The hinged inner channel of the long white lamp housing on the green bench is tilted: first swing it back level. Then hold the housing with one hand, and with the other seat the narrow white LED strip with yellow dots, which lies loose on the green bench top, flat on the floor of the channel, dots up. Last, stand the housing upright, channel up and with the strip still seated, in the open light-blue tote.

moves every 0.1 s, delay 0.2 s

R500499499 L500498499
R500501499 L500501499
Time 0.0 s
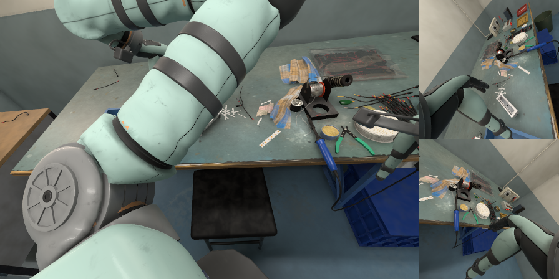C550 R571576289500600500572500569081t513490603i518589604m503590605e596508216 L466563347500600500428500431081t513510603i518411604m503411605e514515309

R500507499e502507502 L500507499e503512504
R500514499e503514504 L501513499e505519506
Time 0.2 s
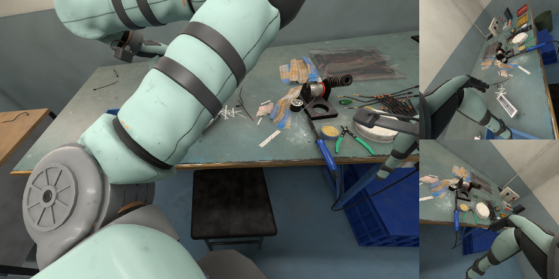C550 R571576290500600500572500569081t513490603i518589604m503590605e596508216 L466563347500600500428500431081t513510603i518411604m503411605e514515309

R501521500e505520505 L501519500500500501500e505524508
R501524500500500501500e506522506 L501523500e505525509
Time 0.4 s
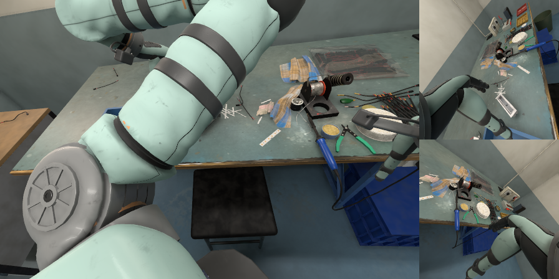C550 R570577289500600500572500569081t513490603i518589604m503590605e596507216 L465564346500600500428500431081t513510603i518411604m503411605e514515310

R500522499e505521506 L500521500e504522509
R500517499500500500500e505520505 L499518499e503519507
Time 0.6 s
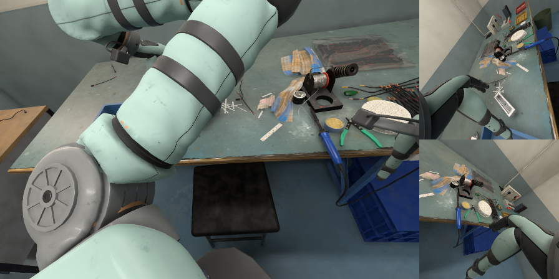C551 R568577287499600500572501569081t513490603i518589604m503590605e595505215 L463563344499600500428499430081t513510603i518411604m503411605e512515309

R499519498e506523506 L499519498499500500500e504520508
R499519498e506522506 L500519498e504520508
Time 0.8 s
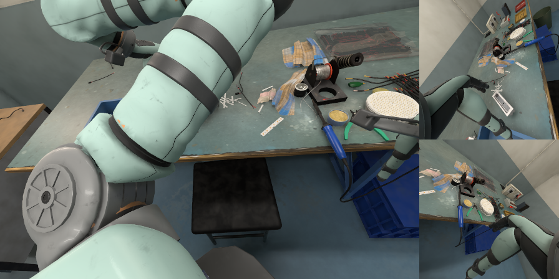C552 R565576285499600499572501570081t513490603i518589604m503590605e593505214 L460563341499600500428499430081t513510603i518411604m503411605e510514309

R500517499e506520505 L500516499e504519507
R500515499e506520505 L500514499e503517506
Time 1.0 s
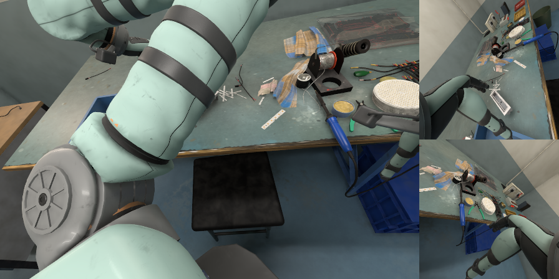C553 R563575283499600499572501570081t513490603i518589604m503590605e593503214 L458562339499600499429498430081t513510603i518411604m503411605e508512308

R500514499e506520504 L500514498e503516506
R500517498e506521505 L499516498e503518507
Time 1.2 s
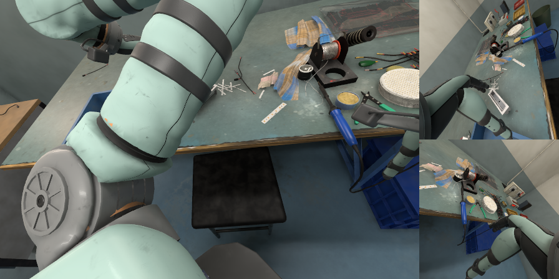C553 R560574281499600500571501570081t513490603i518589604m503590605e591502213 L455560337499600499429498430081t513510603i518411604m503411605e506510307

R499517498e506522505 L499517498e503519507
R499516499e506522505 L500517499e503518507
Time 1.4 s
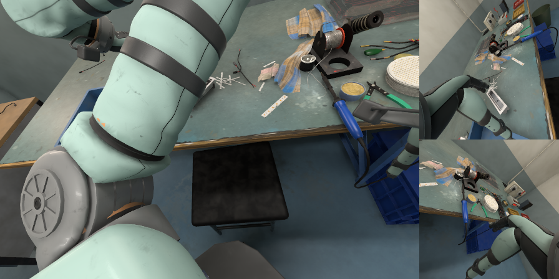C554 R558572279499600500571501570081t513490603i518589604m503590605e590500212 L452558334499600499429498429081t513510603i518411604m503411605e503507306

R500515499e506521505 L499516498e502517506
R499513498e505520505 L498514498501500499500e501516506
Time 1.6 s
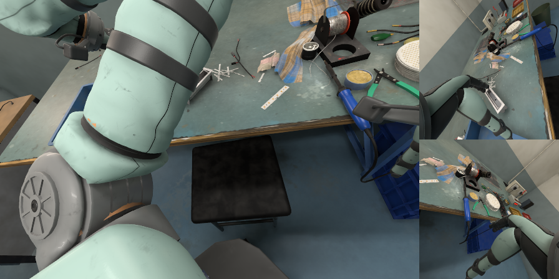C555 R555569276499600499570501571081t513490603i518589604m503590605e589498210 L449556331499600499430498429081t513510603i518411604m503411605e500504305

R498510497500500499500e505520503 L498510497e501515504
Re503513501 L498504497e501509501
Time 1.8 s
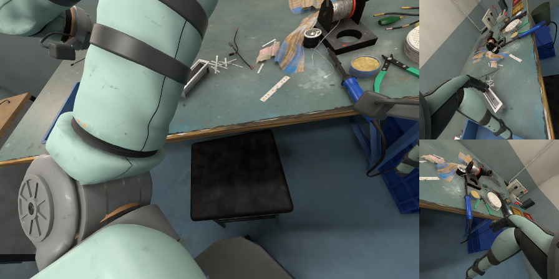C556 R552566274499600500570501571081t513490603i518589604m503590605e588496209 L446553328499600499430499429081t513510603i518411604m503411605e497500304

R499498498 L499498498e502504500
L499496497501500500500
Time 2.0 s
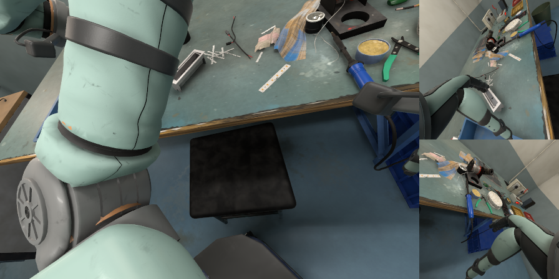C556 R549562271500600500569501572081t513490603i518589604m503590605e586493208 L442548324500600499431499428081t513510603i518411604m503411605e493496302

hold
R500501499500500500500
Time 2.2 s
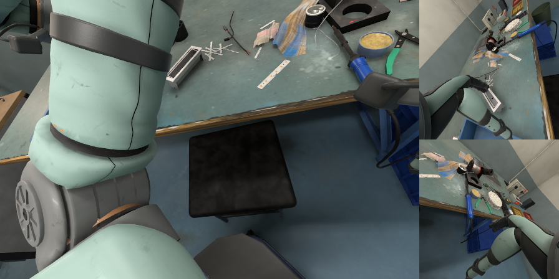C556 R548560271500600500569500572081t513490603i518589604m503590605e585493207 L441547324500600500431500428081t513510603i518411604m503411605e492495301

hold
hold
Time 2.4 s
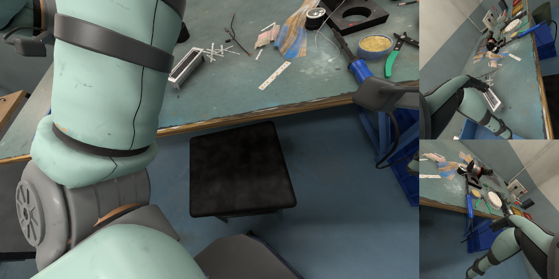C556 R548560271500600500570500572081t513490603i518589604m503590605e586493208 L442548324500600501431500428081t513510603i518411604m503411605e493495302

Li499500500m500510501
Li497500500m500536490
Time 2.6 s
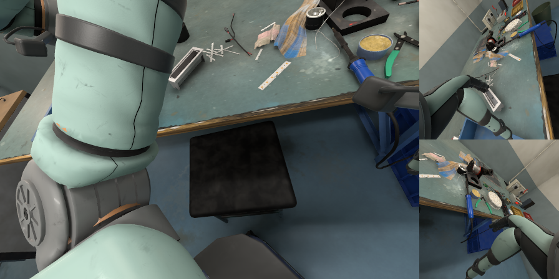C556 R548561271500600500569500572081t513490603i518589604m503590605e586493207 L442548324500600500431500428081t513510603i518411604m503411605e493495301

Li496500500m501549469
Li496500500m502537462
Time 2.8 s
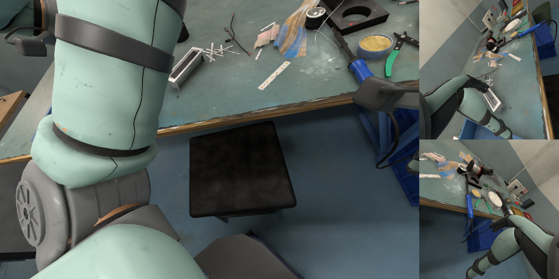C556 R548561271500600500569500572081t513490603i518589604m503590605e586493207 L442548324500600500431500428081t513510603i517411604m503417606e493495301

Lm501517471
hold
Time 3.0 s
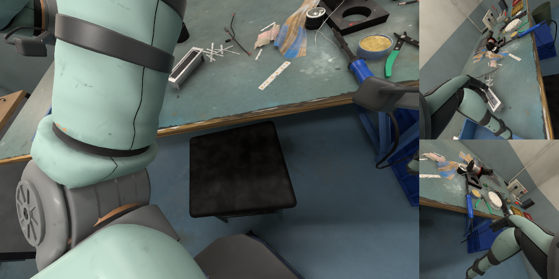C556 R548561271500600500569500572081t513490603i518589604m503590605e586493207 L442548324500600500431500428065t513510603i515411604m504455586e493495301

Lm500502494
Lm500500496
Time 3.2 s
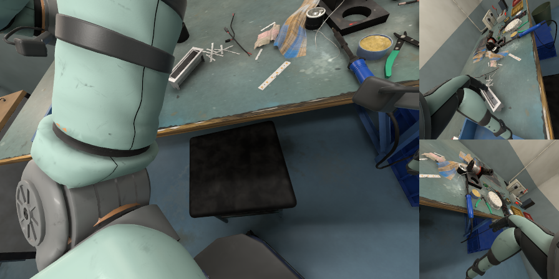C556 R548561271500600500569500572081t513490603i518589604m503590605e586493207 L442548324500600500431500428061t513510603i513412604m505463568e493496301

hold
Ri498500500m500490501
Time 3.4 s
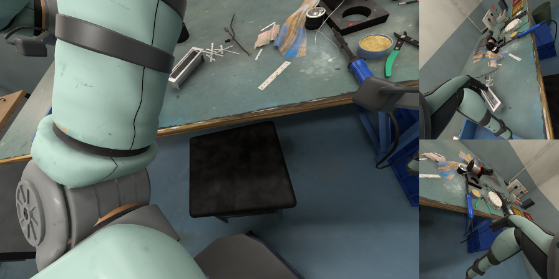C556 R548561271500600500569500572081t513490603i518589604m503590605e586493207 L442548324500600500431500428060t513511603i513412604m505464564e493496301

Ri497500500m500463490
Ri496500500m501451469
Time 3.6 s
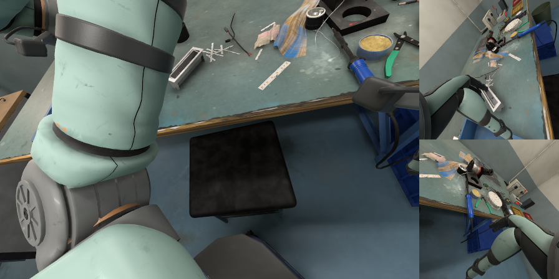C556 R548561271500600500569500572081t513490603i518589604m503589605e586493207 L442548324500600500431500428060t513511603i513412604m505463563e493496301

Ri497500500m502463462
Rm501484471
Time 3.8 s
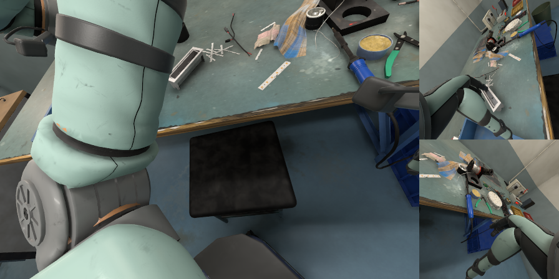C556 R548561271500600500569500572074t513490603i516589604m503563601e586493207 L442548324500600500431500428060t513511603i513412604m505463563e493496301

Rm501496487
Rm500498494
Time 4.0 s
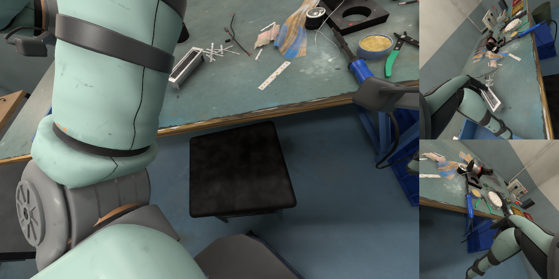C556 R548561271500600500569500572062t513490603i514589604m505539573e586493207 L442548324500600500431500428060t513511603i513412604m505463563e493496301

Rm500499496
R499499500501501501500t500505501i499496501 L500499500500501500500t500495501i500505501
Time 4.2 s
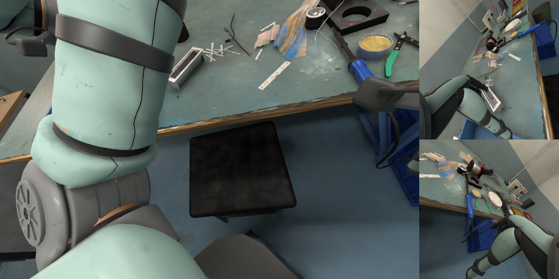C556 R548561271500600500569500572061t513490603i513589604m505537566e586493207 L442548324500600500431500428060t513511603i513412604m505463563e493496301

R498499502502504503500t500509500i499491499 L502500503499504500500t500491500i500510496
R497499505504508506500t500511496i500488495 L504501506499507500500t500489496i500512491
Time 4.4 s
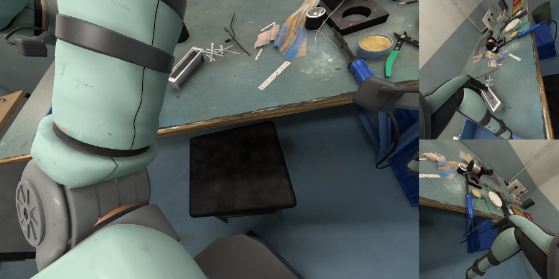C556 R548561271500600500570500572060t513490603i513589604m505536563e586493207 L442548324500600500431500428060t513510603i513413604m505463563e493496301

R495499510506513510500t500513489i500487487 L505502508498510500500t500487489i500509488
R492499515508519514500t500512487i500489488 L506503511498513500500t500488487i500509489
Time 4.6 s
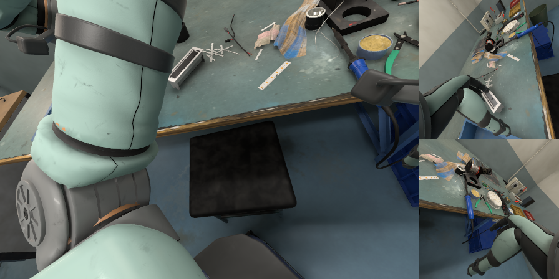C556 R548561272497600502573501569050t513496604i512581604m505536563e586494208 L442548325500600499428499431049t513504604i513422605m505463563e493496302

R490499519511526519500t500511490i500490492 L507504514498515500500t500489490i500510494
R490499523513531522500t500507497i500498500 L508504515498516500500t501490495i501510497
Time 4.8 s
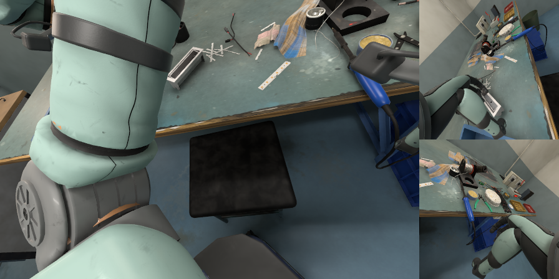C556 R546561275488599508580505560036t513505598i513572596m505536563e586495209 L444549328500600497422498437037t513495598i513428596m505463563e492495302

R490499525513535525500t500504499i501495498m500500499 L509504515497517500500t500493499i500501499
R490498526513538527500t500501499i500498499m500501500 L509504515497517500500t500496499i501506498m500500499
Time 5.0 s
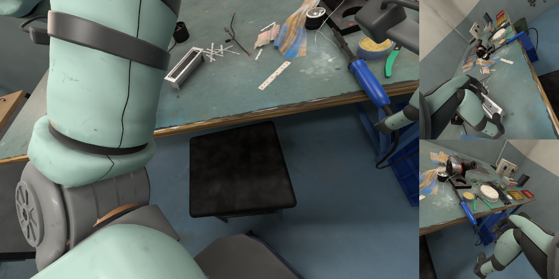C556 R543561280476595520590514542027t513512591i513566592m505536563e587498213 L445550331499600495415497447027t513488591i513435592m505463563e491495302

R491498525512539527500t500503498i501496498 L509504516498518500500t500501500i500502500m501500500
R492499524511540526500t501511497i502489497m500500498 L510504516498518500500t500499500i500503501
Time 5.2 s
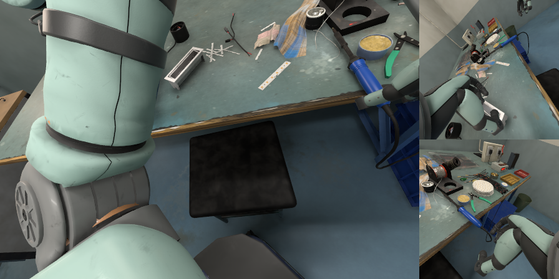C556 R541560287465586537594530518024t513514591i513565591m505536562e587503216 L447552335498600493409496459022t513484591i513437591m505463563e490495303

R493500523510540527500t500502500i500498501m500499500 L510504515497517500500t501498500
R495501521508541527500t500504500i500496500m500500499 L509504515498517500500t500497499i500504499
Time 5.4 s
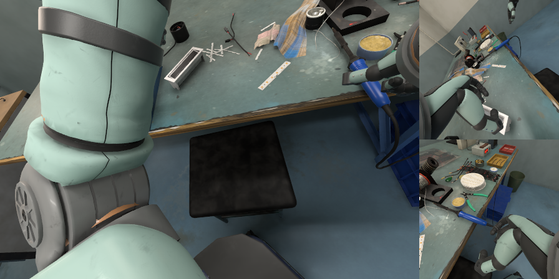C556 R538560293463575555587548493022t513515590i514563591m505537562e587508221 L449553339497600491404495473020t513484590i514440591m505463562e488494304

R495502519507541527500t500497501i499504502m500500501 L509504515498517500500t501490497i502511495m500500497
R495502518506542527500 L509504515497517500500t500499500i500499500m499500500
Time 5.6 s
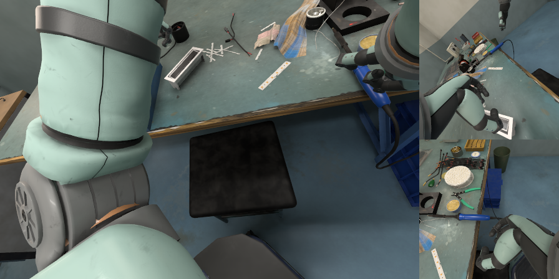C556 R537560299468564570570566472015t513519590i514558591m505536562e587514225 L451555342496599489401494486018t514482590i514440592m506463562e486494305

R495503517504542527500 L509504515497517500500
R494505515503542527500e491532516 L509504515498517500500
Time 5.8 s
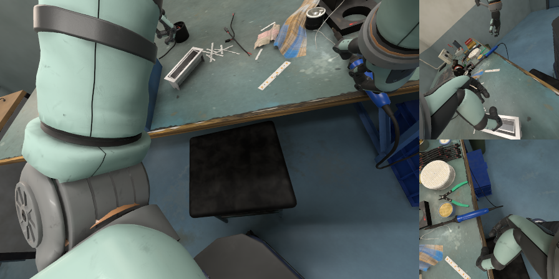C556 R536560304480555581543579457016t513519590i514559591m505537562e586520228 L453556346494599487400494500010t514478589i515447589m506463561e484495307

R493506513502542527500 L509504516498517500500
R493507512500543528500 L509504516498518500500
